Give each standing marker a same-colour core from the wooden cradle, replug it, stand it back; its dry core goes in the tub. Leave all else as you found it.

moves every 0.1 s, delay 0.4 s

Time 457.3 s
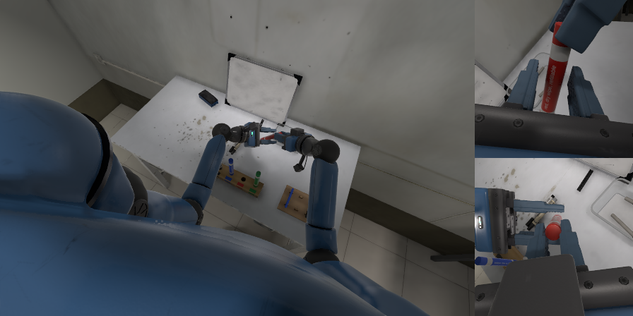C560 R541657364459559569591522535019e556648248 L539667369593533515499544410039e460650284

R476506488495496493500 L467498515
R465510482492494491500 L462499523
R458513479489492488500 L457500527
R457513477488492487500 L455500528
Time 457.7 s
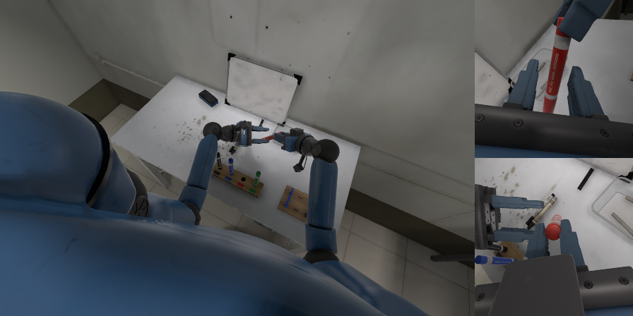C560 R539658362460562568591520536019e555649248 L528664369593533515499544410039e457651282

R459511478489492487500 L455499528
R469509482489491487500 L458500526
R480506485489491488500 L463500523
R488504482490493489500 L475500516
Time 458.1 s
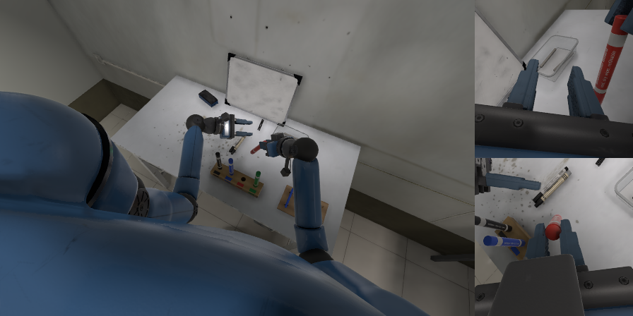C560 R524662355464575555590512542019e551648248 L513664379593532515499544410039e456649289

R490503478492494490500 L487500508
R489505475495496494500 L495499502
R489507476
R493508484499500500500
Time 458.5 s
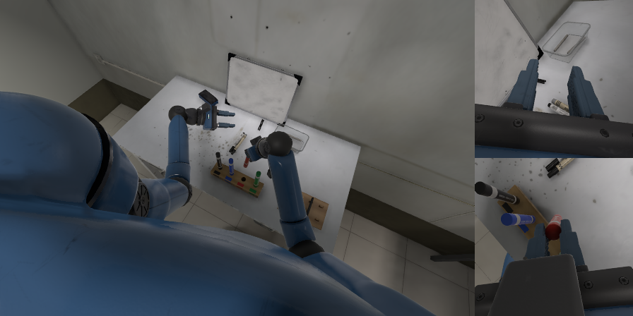C560 R512666347474589538586503552019e546646253 L496664390593532515499544410039e451646301

R497505493 L501500500
R500503499
hold
hold
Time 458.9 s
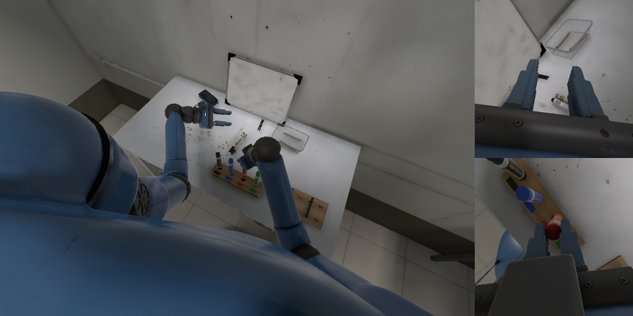C560 R507669337480593531583500555019e543647250 L493663391593533515499544410039e449645304

hold
hold
hold
hold
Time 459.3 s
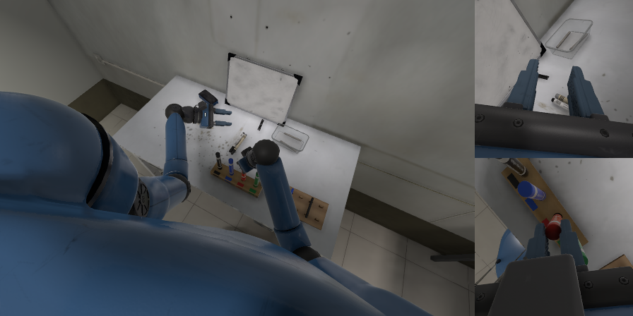C560 R507670336479593530583500555019e543648249 L493664391593533515499544410039e449644303

R500501500
R500503500501500500500
R500507499
R500510499
R500512500
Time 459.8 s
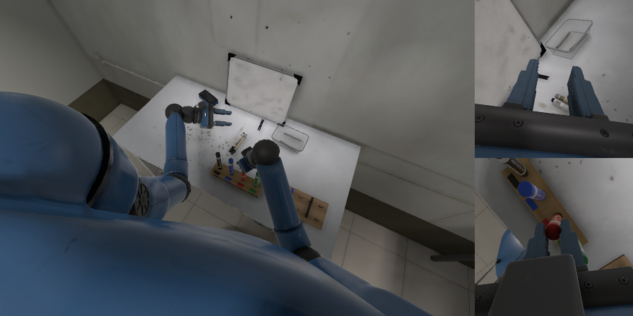C560 R507670337479593531583500555019e543648250 L493664391593533515499544410039e449645303

R500512500
R500509500
R500504500
hold
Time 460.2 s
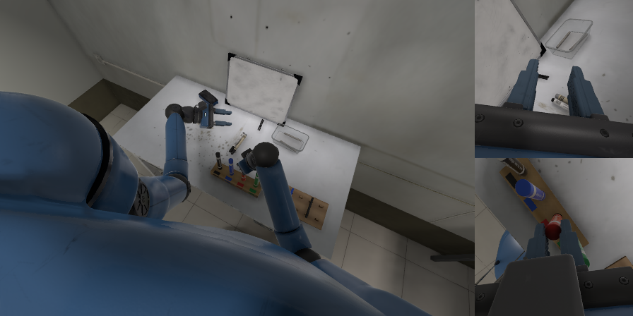C560 R507673336479593531583500555019e544648248 L493664391593533515499544410039e450645303

R500500499
hold
R500500500
R500500500500500500515
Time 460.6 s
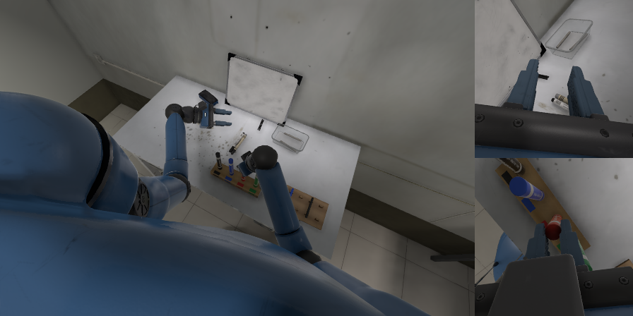C560 R507676336479593531583500555019e544648247 L493664391593533515499544410039e449645303

hold
hold
hold
hold
R500500500
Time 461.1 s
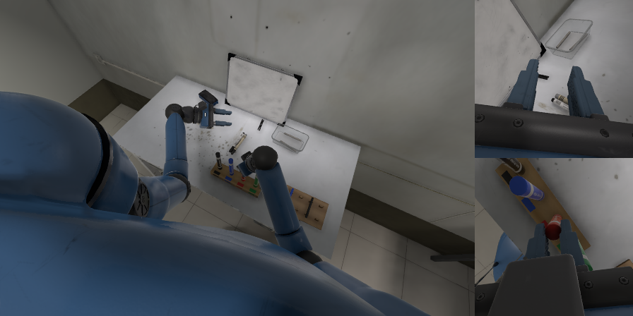C560 R507676336479593532583500555019e544648247 L493664391593533515499544410039e449645303

hold
R500497500
R500492500
R500486500
R498482501
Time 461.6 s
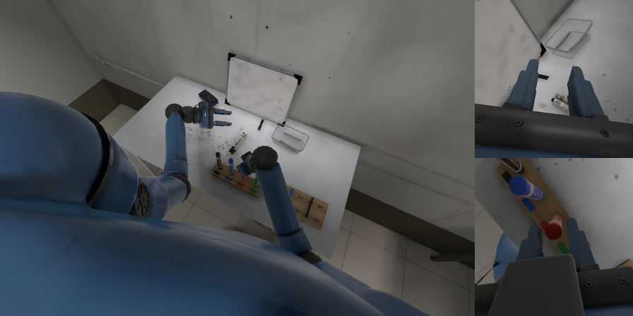C560 R507677336479593532583500555034e544648247 L493664391593533515499544410039e449645303

R492484504
R484489507
R477493511
R473495513
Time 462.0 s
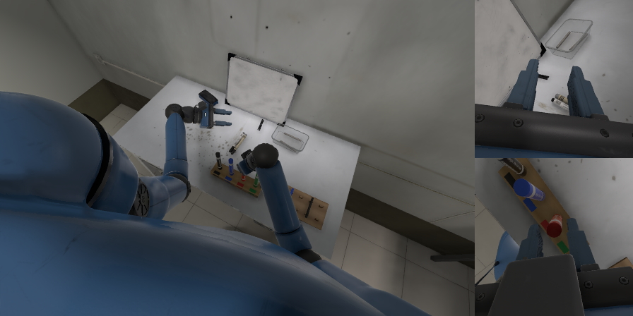C560 R507672337479593532583500555034e544648248 L493664391593533515499544410039e449645303

R479497510
R489498505499500500500
R495499501
hold
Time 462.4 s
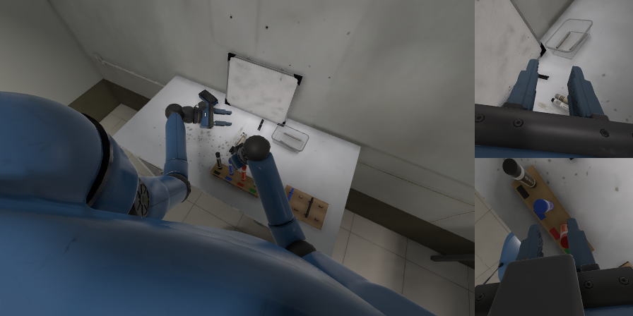C560 R497668341480593532583500555034e539645255 L493664391593533515499544410039e449645303

hold
hold
R500501501
R500504501
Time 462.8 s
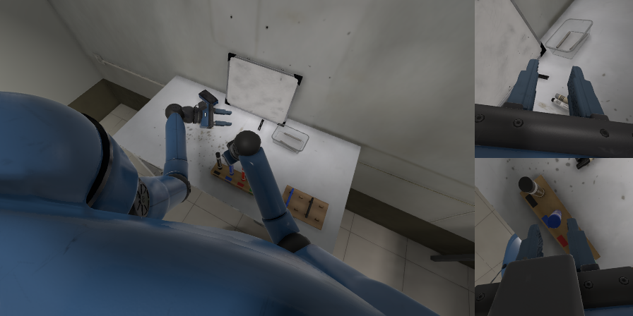C560 R494667343480593531583500555034e537644258 L493664391593533515499544410039e449645303

R499509502
R498514502
R498517502
R498516502
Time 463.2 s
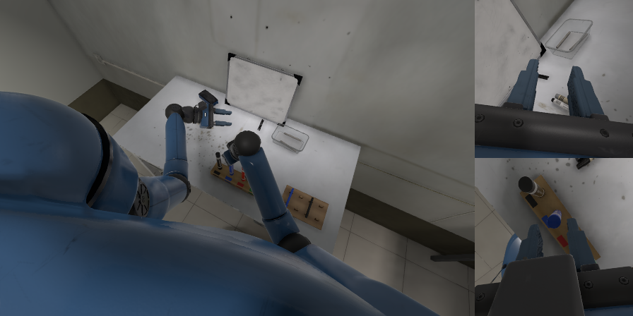C560 R494668343480593531583500555034e537644258 L493664391593533515499544410039e450645303

R499511502
R500506501
R500502500
hold
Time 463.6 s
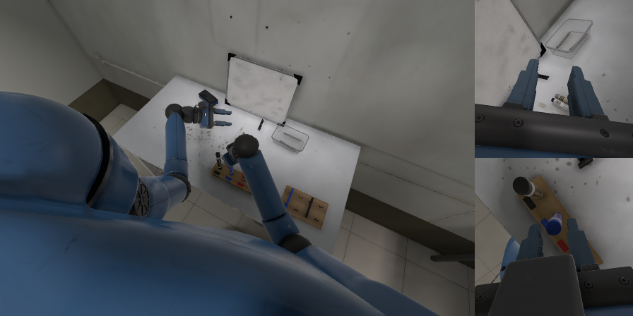C560 R494674344480593531583500555034e537644257 L493664391593533515499544410039e449645303

R500500500500500500466
hold
hold
hold
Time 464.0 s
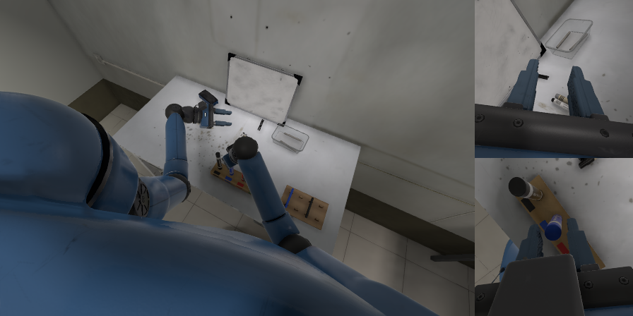C560 R493677344480593531583500555034e537644256 L493664391593533515499544410039e449645303

hold
hold
hold
hold
R500496499
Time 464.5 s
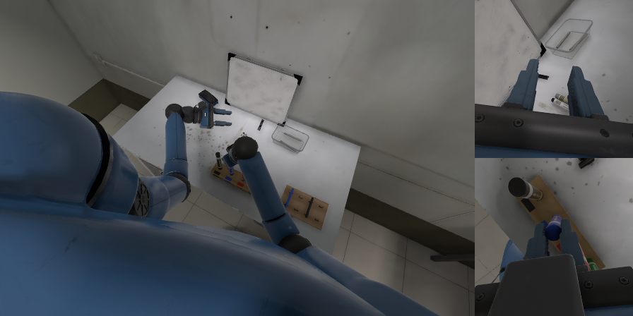C560 R493677344480593531583500555019e537644257 L493664391593533515499544410039e450645303

R500492499
R500484500
R500477501
R503477506501500501500
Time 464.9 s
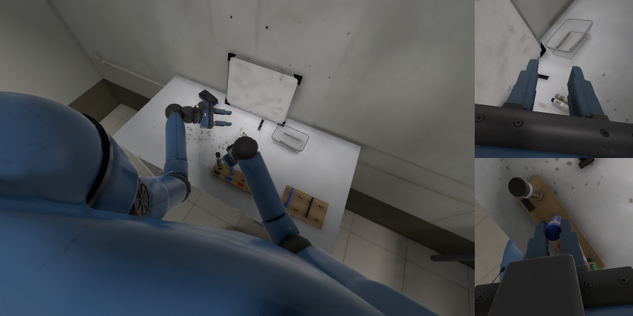C560 R493677344480593531583500555019e537644257 L493664391593533515499544410039e450645303

R507482513502501502500
R514489523504503505500 L502500498
R522494530507505508500 L507500496
R533495527509507511500 L518500489
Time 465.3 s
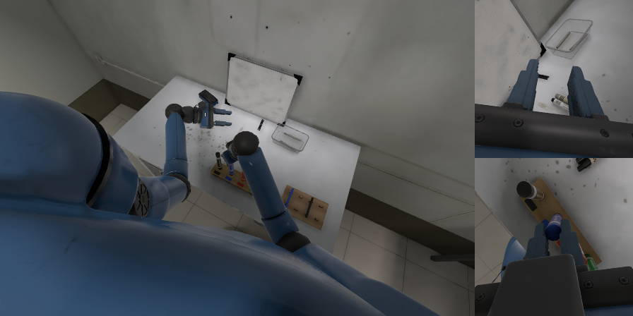C560 R493669345479593531583500555019e537643258 L493664391593533515499544410039e450645303

R542493520510508512500 L530499482
R547491513511507512500 L538499476
R548490509511507511500 L542499473
R548490508511508511500 L543499472
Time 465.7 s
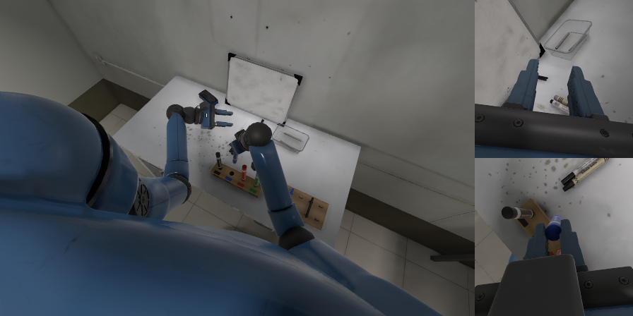C560 R504664356472587541587505549019e542643260 L497664389593533515499544410039e451646300

R547490509510508512500 L541500473
R543491508509507511500 L539500475
R537493506508506509500 L535500478
R524496504505504505500 L525499484
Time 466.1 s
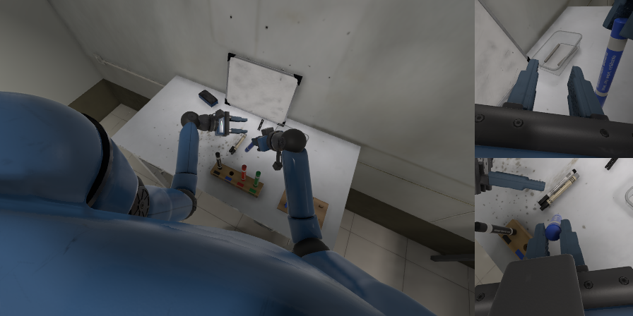C560 R524660361463572558590513541019e551647253 L515663378593533515499544410039e455649289

R510498502502502502500 L513499491
R502499501 L504500497
hold
hold
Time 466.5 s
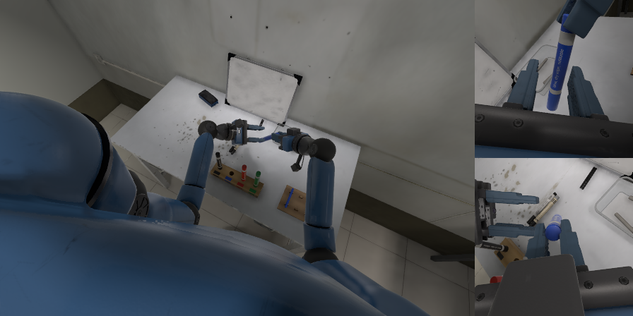C560 R540657364460560569591521535019e555648248 L529663368593533515499544410039e457651281

hold
hold
L502500500
L504501501
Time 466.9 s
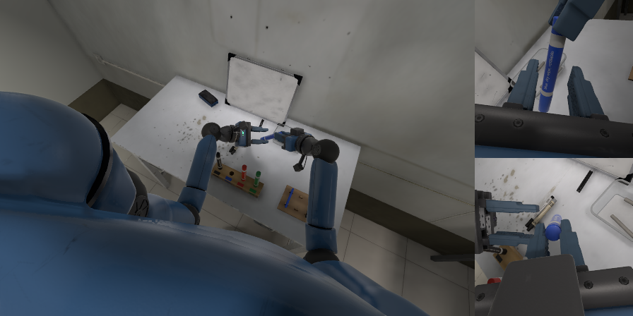C560 R541657364460559570591521534019e556648248 L531664367593533515499544410039e458651281

L510503502
L515505503500500499500
L517505503
L516505502
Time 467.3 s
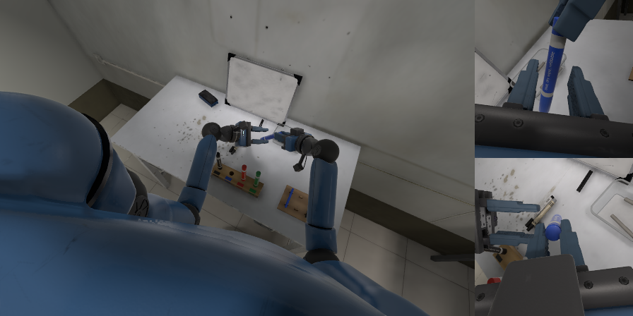C560 R541657364460559570591521534019e556648248 L531664367593533515499544410039e458651281

L511504501
L505502501
L502500500
hold
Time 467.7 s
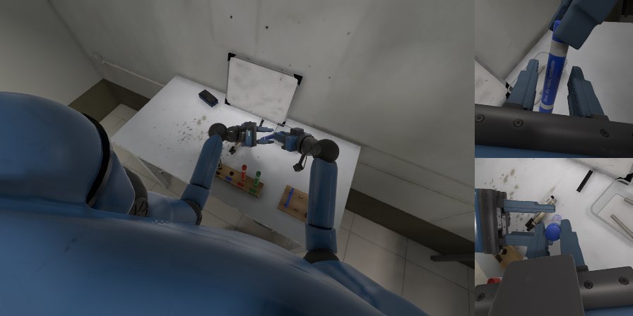C560 R541657364460559570591521534019e556648248 L538666368594532515499544410039e459651283

hold
L500500500500500500461
hold
hold
hold
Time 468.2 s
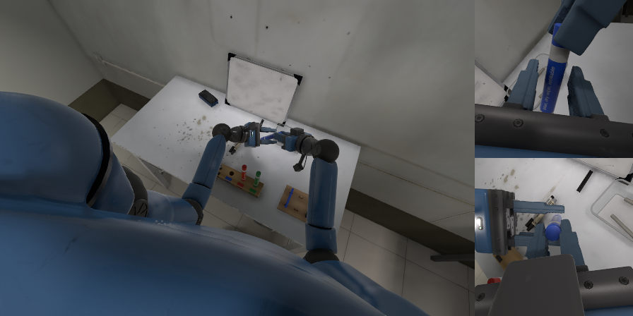C560 R541657364460559570591521534019e556648248 L540667369594532515499544410039e460650284

hold
hold
hold
hold
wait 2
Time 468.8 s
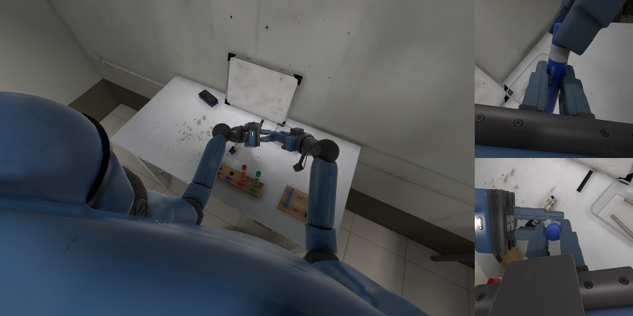C560 R541657364460559570591521534019e556648248 L540667369594532515499544410019e460650284

R501498499 L499501500
R502497498 L498503501
R503493497 L497507503
R504489495 L495510505
R503492496 L496506504
R502496498 L498503502
hold
L500500500
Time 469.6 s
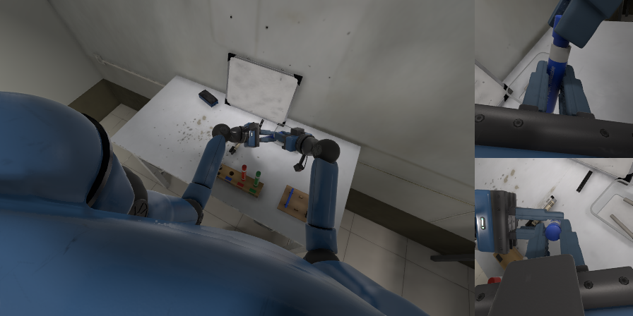C560 R542655363460559570591521535019e556649248 L540669370594532515499544410019e460650285

hold
hold
R504502499
R509505497 L501500501501500501500
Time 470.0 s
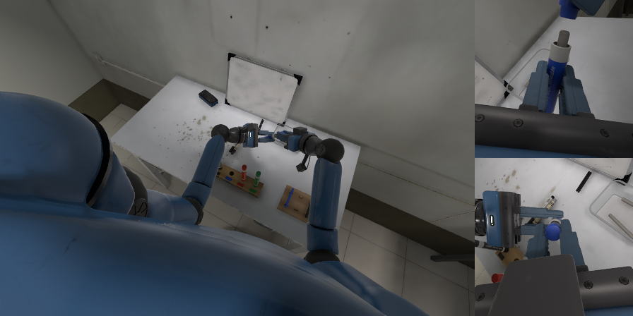C560 R543654362460559570591521535019e556649248 L539670370594532515499544410019e460650285

R518511494497501498500 L504501505503500503500
R526518492494502496500 L507503509505499506500
R526528492491503493500 L511506514508499509500
R522536492489504491500 L514508518511498511500
R517542492487505490500 L515508521512498512500
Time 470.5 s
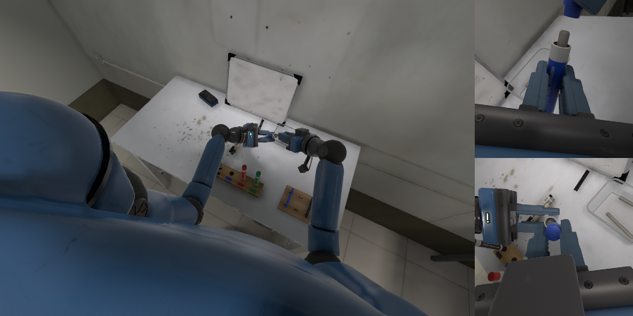C560 R545655361460560569591521534019e557649247 L539670371593533515499545411019e460650286

R514547492487505490500 L514508520512498513500
R513548491487505490500 L514507520512498513500
R513548491487505490500 L515507521512498512500
R513548491488505491500 L515506521512498512500
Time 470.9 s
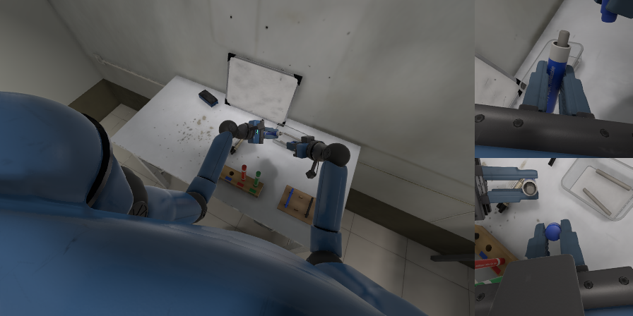C560 R556669358471573561595516527019e558649247 L544673378588543522493556418019e463649290

R513547491489504492500 L514506520512497513500
R511542492491503494500 L514507520512497513500
R508534495495502496500 L514507520512498512500
R505524497498501498500 L513505519511498511500
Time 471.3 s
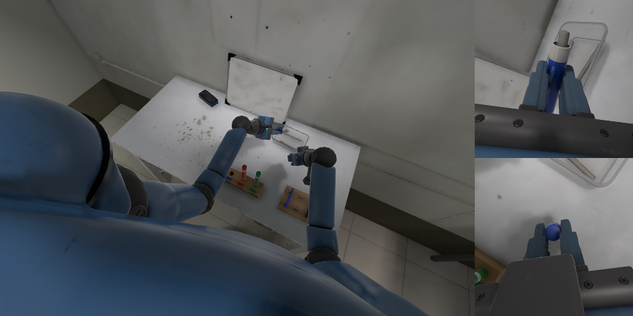C560 R562693353488588545599505516019e557648248 L552677388576554535482570431019e470646297

R502514498 L511504516509499510500
R500506499 L508502510506499506500
R500502500500500500515 L503500505504499503500
hold
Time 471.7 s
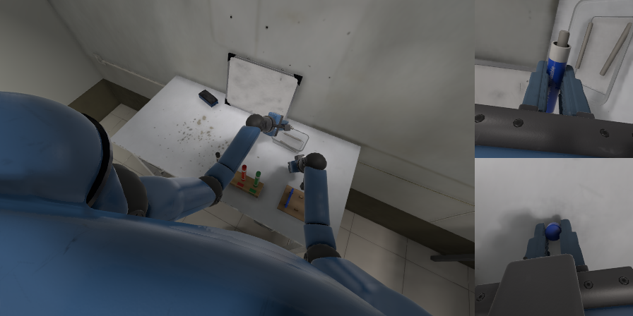C560 R566709351495593537599500513019e557648250 L558680397564560548471577443019e477642302

L500500500
hold
hold
hold
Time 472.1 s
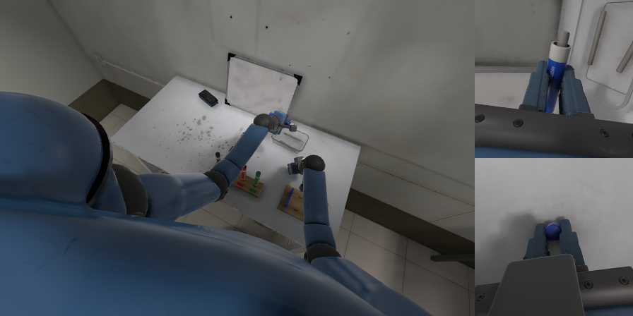C560 R566711351495593537599500513019e557648251 L560681400560560552466579448019e480641304

hold
hold
R499495500 L500500500501500502500
R500490500 L500502499502500504500
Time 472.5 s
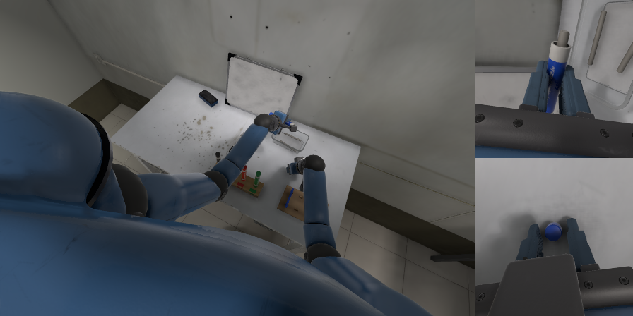C560 R566711351495593537599500513034e557648251 L561681400560560552466579448019e480641304

R500481499501502500500 L501504499505500508500
R499475496501504500496 L501506498509499512500
R496480487501508500500 L501506498511499514500
R492490475501512500500 L501506498511499515500
R488495463501515500500 L502505498511499515500
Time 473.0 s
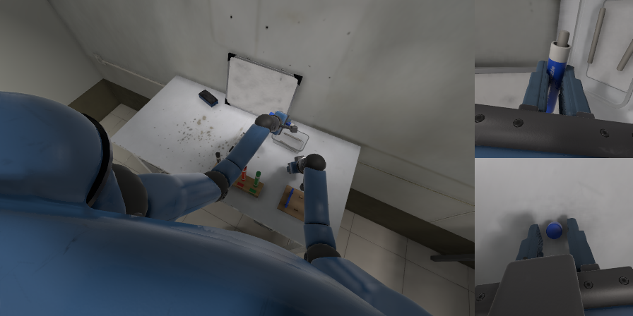C560 R566708351495593537599500513034e557648250 L561682400557562554463578450019e480640303

R486497454501516500500 L502505498511499515500
R485498450501516500500 L501506498511499515500
R485498450501516500500 L501505498512499515500
R485499450501516500500 L501505498512499515500
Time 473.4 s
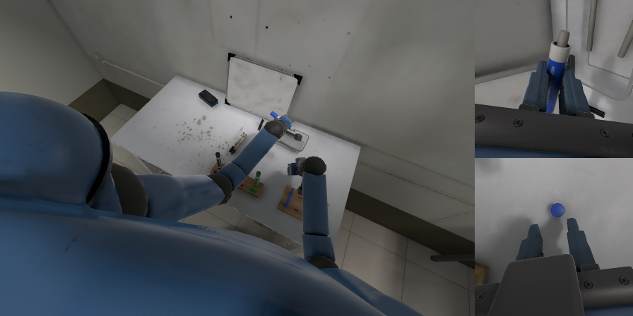C560 R564700343501592539600500498032e555650243 L561684399543563565447576462019e483640301

R485499451501516500500 L501505499511499516500
R486498455501514500500 L500503500511499516500
R489498462501512500500 L500501500511499515500
R493500476501508500500 L499500500511499514500
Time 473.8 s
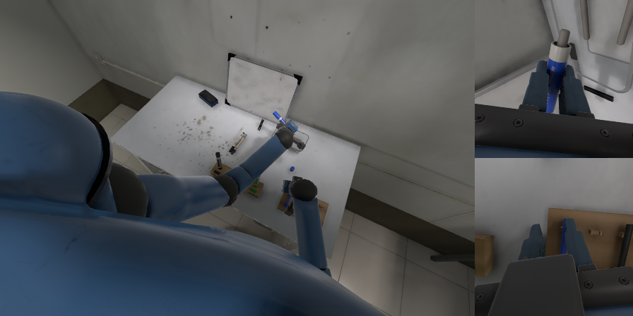C560 R557699321511591539596500473030e553652221 L562687398529558576431567474019e488639300

R496501489500504500500 L498499501510499513500
L499498501507500510500
L499498501503500506500
L499499500501500502500
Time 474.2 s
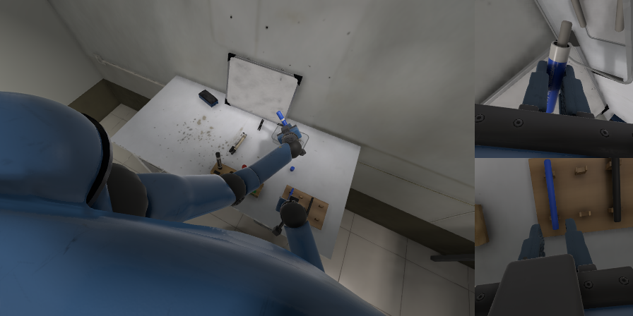C560 R551698303519591538589500455030e556650204 L562689398515550586417553483019e493637300

hold
hold
hold
hold
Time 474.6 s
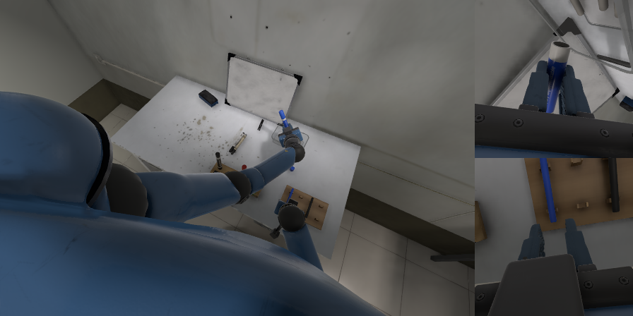C560 R551699302520591537588500453030e558649202 L562688399509543590411544487019e497634300

R499501500500500500494
R499503500
R499507501500501500500
R500511502
R501514503
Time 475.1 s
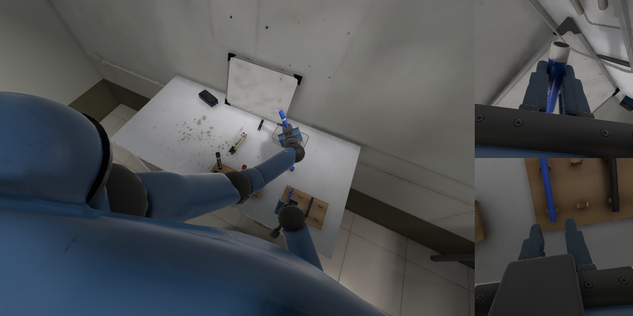C560 R551699302520591537588500453030e558649202 L562688399509543590411544487019e497634300

R502516503
R501515503
R501512502
R501508501
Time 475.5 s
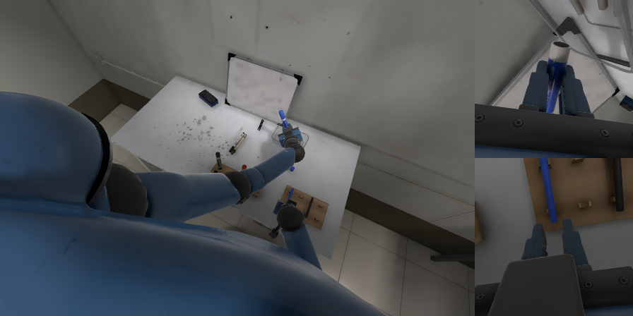C560 R550702302520591537588500452024e558650203 L562688399509543590411544487019e497634300

R500504501
hold
R500500500
R500500499500500500484
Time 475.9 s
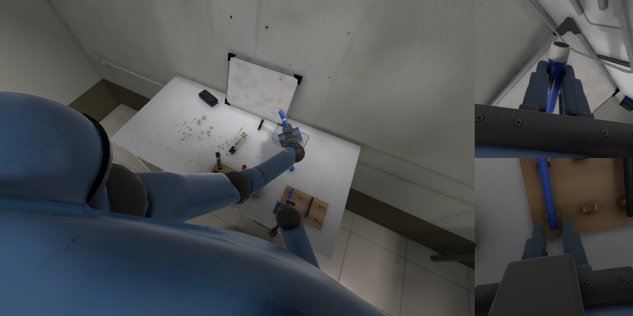C560 R551708303520591537588500452024e557650204 L562688398509543590411544487019e497634300

hold
hold
hold
hold
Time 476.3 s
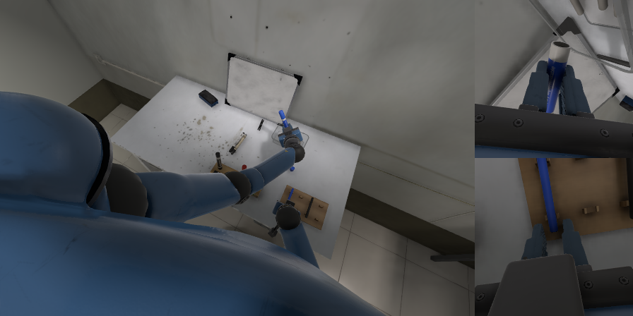C560 R551710304520591537588500452024e557650204 L562688398509543590411544487019e497634300

hold
R500495500 L498498502
R500489500 L496496504
R500480500500499500500 L492492508
R501472502500497500500 L488489510499501498500
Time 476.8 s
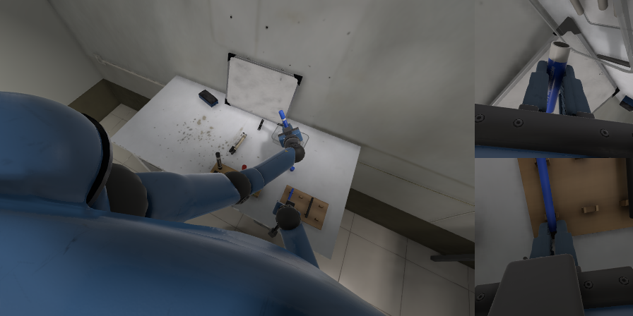C560 R551710304520591537588500452009e557650204 L562688398509543590411544487019e497634300

R505471508499493500500 L490490507496502494500
R510474515498488500500 L494493499493503490500
R514478521497484500500 L499491483491505487500
R518480525497482499500 L502488467490506486500
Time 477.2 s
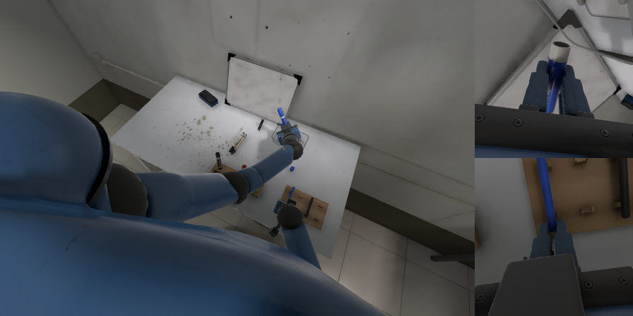C560 R551703304520591537588500453009e557650204 L559685401509543590411544487019e495635300

R519481527497481499500 L504487460490506485500
R519481527496481500500 L505487460490506485500
R519481527496481499500 L504492472489506485500
R519481527497481499500 L504497486489506485500
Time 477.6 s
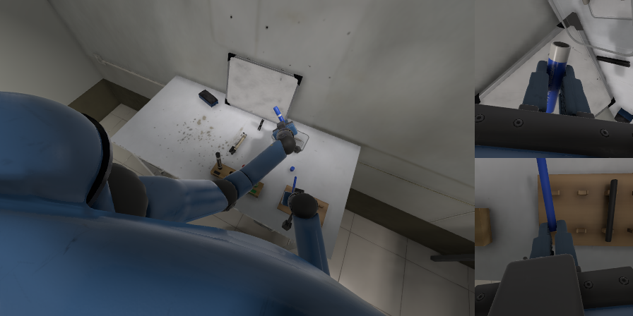C560 R557691312511592537597499475009e553651212 L557681395524552582420558486019e484643293

R519482527497482500500 L504499495489506485500
R520482527497482500500 L504500497489506486500
R520481526497481499500 L503500498489506485500
R519481526497481499500 L503499498490506485500
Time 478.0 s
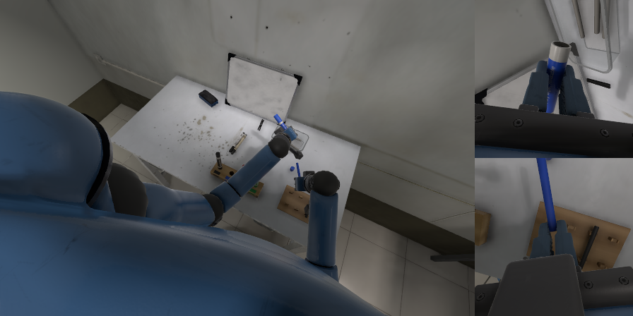C560 R565684323502594534600498501009e553652225 L559677383541557571432571483019e476647288

R517483526496482499500 L503499497490506485500
R514485526497483500500 L503500497489506485500
R507490523498488500500 L503499497489506486500
R500495518499492500500 L503498497491505487500
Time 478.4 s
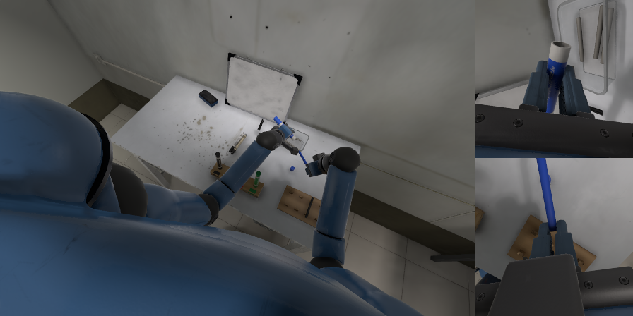C560 R575675336492596528595498532009e560648248 L560677381562555556449582475019e472648288

R497498511 L502498498494504491500
R498500505 L500498499497502495500
L500498499498501498500
hold
